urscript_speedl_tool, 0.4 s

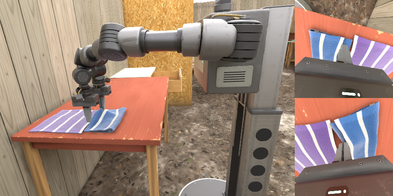R -275 347 939, -1 100 1, 99 1 -13, 4. L -298 346 773, -1 100 0, -99 -1 13, 0. Base. Camera 1207, -2 32 95, 100 6 0

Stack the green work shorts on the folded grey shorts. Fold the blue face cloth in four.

speedl(in_tool([-0.001, 0.006, -0.017, 0.00, 0.00, 0.00]), a=5) # right
rq_move(255) # right
speedl(in_tool([0.001, -0.006, -0.016, 0.00, 0.00, 0.00]), a=5) # left
rq_move(251) # left
set_base([0.000, 0.000, 0.000])
